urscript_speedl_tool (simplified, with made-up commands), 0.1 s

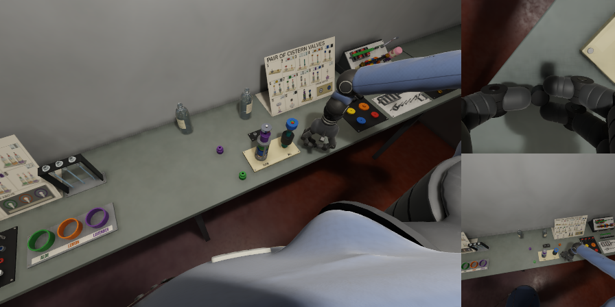R 394 856 599, 0 100 0, -89 0 46, 9, tips 0 -18 159, 15 14 160, -15 13 160. Base. Head -21 57. Camera 891, 0 84 54, 100 0 0

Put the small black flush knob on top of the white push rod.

speedl(in_tool([0.001, 0.005, -0.030, 0.00, 0.00, 0.00]), a=5)
rq_move(244)
set_thumb([0.000, 0.000, 0.000])
set_index([0.000, 0.000, 0.000])
set_middle([0.000, 0.000, 0.000])
set_base([0.000, 0.000, 0.00])
set_head([0.00, 0.00])
